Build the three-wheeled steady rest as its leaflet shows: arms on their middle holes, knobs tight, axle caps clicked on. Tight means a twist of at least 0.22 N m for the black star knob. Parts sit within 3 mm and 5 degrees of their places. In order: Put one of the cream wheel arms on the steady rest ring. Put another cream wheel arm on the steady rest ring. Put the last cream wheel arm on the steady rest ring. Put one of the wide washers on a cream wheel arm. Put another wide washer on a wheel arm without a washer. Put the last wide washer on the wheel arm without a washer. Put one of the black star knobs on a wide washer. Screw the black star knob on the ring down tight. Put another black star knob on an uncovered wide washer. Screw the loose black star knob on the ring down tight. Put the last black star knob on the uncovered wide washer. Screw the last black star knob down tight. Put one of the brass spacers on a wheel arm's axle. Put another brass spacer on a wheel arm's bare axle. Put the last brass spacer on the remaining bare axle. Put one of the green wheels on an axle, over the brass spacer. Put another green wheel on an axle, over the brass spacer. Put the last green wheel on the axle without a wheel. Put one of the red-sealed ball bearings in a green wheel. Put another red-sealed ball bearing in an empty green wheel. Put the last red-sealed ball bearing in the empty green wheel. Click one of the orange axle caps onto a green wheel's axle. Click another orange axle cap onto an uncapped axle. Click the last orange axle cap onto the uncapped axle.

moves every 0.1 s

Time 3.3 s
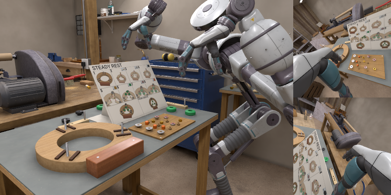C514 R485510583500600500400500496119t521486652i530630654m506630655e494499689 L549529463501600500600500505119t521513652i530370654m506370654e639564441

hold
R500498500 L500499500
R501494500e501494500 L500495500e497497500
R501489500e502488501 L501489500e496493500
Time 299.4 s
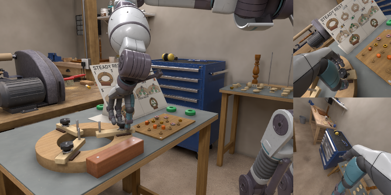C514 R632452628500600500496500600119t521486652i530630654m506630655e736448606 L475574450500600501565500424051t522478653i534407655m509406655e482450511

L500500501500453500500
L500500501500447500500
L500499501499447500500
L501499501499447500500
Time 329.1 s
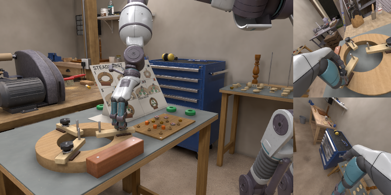C514 R633452628500600500496500600119t521486652i530630654m506630655e736448606 L475574450500600500520500598029t526467653i533417654m508417654e497429541

L499500498500515500500t492475492i499510497m501509497e496496490
L499500498499528500500
L499500499499523501500
L499499499500511501500
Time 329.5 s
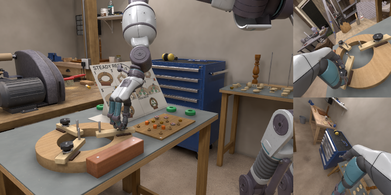C514 R633452628500600500496500600119t521486652i530630654m506630655e736448606 L475574450500600499546501589029t525466653i533416654m508418654e496429538

hold
Lt492475492
L498500499500503500500
L498500499500511500500
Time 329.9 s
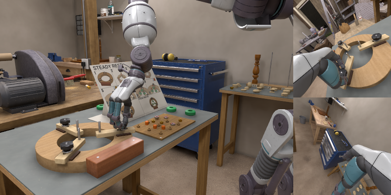C514 R633452628500600500496500600119t521486652i530630654m506630655e736448606 L475574450500600500547500588029t525466653i533416654m508418654e495429537

L498499499500521501500e494502488
L498500499500518501500t491475492m501508497
L498500499
hold
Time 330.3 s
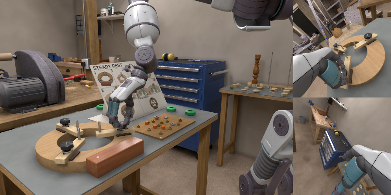C514 R633451628500600501496499600119t521486652i530630654m506630655e736448606 L476574450500600500563500578029t524467653i533416654m508418653e494429535

hold
L498499500500511500500t490475491
L498500500500518500500
L498500500500515501500
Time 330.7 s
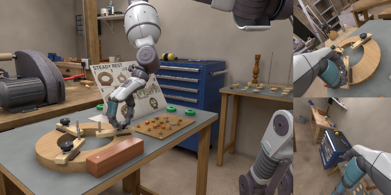C514 R633452628500600500496500600119t521486652i530630654m506630655e736448606 L476574450501600499571500570029t524467653i533415654m508418654e493430533

hold
Lt490475492
hold
Lt495482495i499509498m501506498
Lt497494498i500503499m500502499
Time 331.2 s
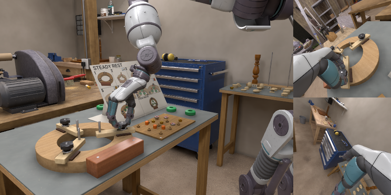C514 R633452628500600500496500600119t521486652i530630654m506630655e736448606 L476574450500600500574500567029t524467653i533415654m508418654e492431533

Lt500501500i500499500m500499500
hold
Lt499500500i500499500m500499500
Lt499500500i500499500m500499500
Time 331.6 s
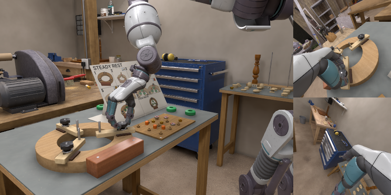C514 R633452628500600500496500600119t521486652i530630654m506630655e736448606 L475574450500600500575500566034t525470653i533414654m508416654e492431532

Lt499502500i500497500m500497500
Lt499506500i500494500m501494500
Lt498507499i500495500m501493500
Lt498505500i500498501m501496501
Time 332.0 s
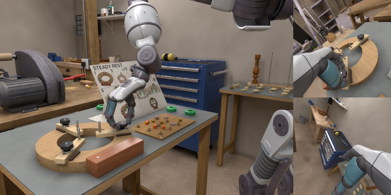C514 R633452628500600500496500600119t521486652i530630654m506630655e736448606 L475574450499600500575501566044t523474653i533409654m508410654e492431532

L500499500t498501500
L500496500
L500491500
L500484500
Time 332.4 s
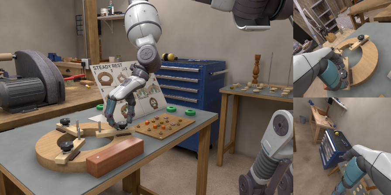C514 R632452628500600500496500600119t521486652i530630654m506630655e736448606 L475572450499600500575501566046t522476653i533409655m509409655e493430533

L501478499
L501477500
L500480500
L500489500
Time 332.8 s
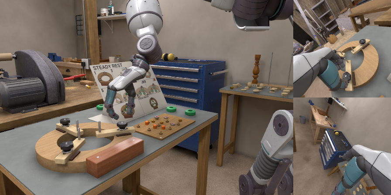C514 R633452628500600500496500600119t521486652i530630654m506630655e736448606 L475563450499600500575501566046t522475653i533409655m509409655e496422535

hold
hold
L499500499
hold
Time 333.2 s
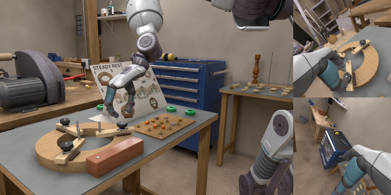C514 R632452628500600500496500600119t521486652i530630654m506630655e736448606 L475563450499600500575501566046t522475653i533409655m509409655e497422535

Li500499499
Lt499504501i499494501m500505497
Lt499515502i496482502m498521484
Lt500524502i492471501m498533463
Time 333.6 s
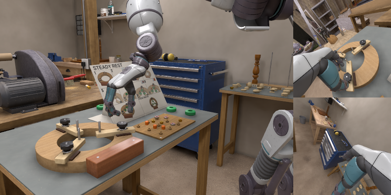C514 R633452628500600500496500600119t521486652i530630654m506630655e736448606 L475562450499600500575501566054t521484655i531397657m507423645e497421535

Lt501532498i493469497m500530452
Lt501525497i493479496m501516460
Li495491497
Lm501502491
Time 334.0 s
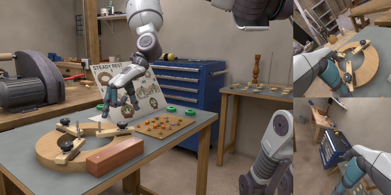C514 R633452628500600500496500600119t521486652i530630654m506630655e736448606 L475563450500600500575501566084t522513652i522371653m508446598e497421535

Lm500500494
hold
Lm500499497
hold
hold
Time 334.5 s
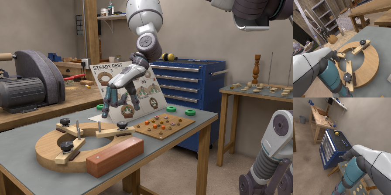C514 R633452628500600500496500600119t521486652i530630654m506630655e736448606 L475563450500600500575501566085t522514652i522370653m508446593e497421535

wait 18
L501497502t500495502i500507502
L502495504t500490502i500510502
L505495509500497500500t500487501i500513501
L507497513500495500500t500487500i500511500
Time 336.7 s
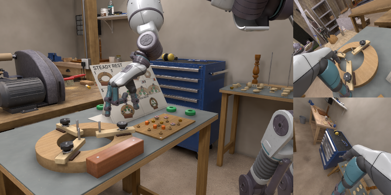C514 R632452628500600500496500600119t521486652i530630654m506630655e736448606 L476561451500600500574500567070t522504654i522381655m508446593e498420537

L511500519500492500500t500490500i500510500
L516503523500489499500t500490500i500510500
L521505528500487499500t500491500i500511496
L525506530500485500500t500490495i501511490
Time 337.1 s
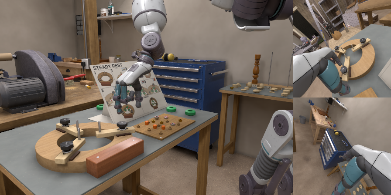C514 R632452628500600500496500600119t521486652i530630654m506630655e736448606 L483562461500600500564500577051t522492653i522395654m508446593e505418547

L530507530500483500500t501489488i502510485
L534507529500481499500t502490484i503509484
L538506526500481499500t502494487i502509490
L539505524500481499500t501494491i501509496
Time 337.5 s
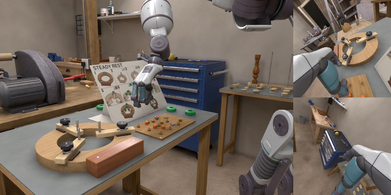C514 R633452628500600500496500600119t521486652i530630654m506630655e736448606 L497565472499600500541501591031t524479638i525409636m508446593e515420562

L536505520500483499500t500492495
L531505517500485499500t500490497i501505500e517500517
L529505515500487499500t500491499i500504500e509495508
L527505514501488498500t500503501i500502499e505492501
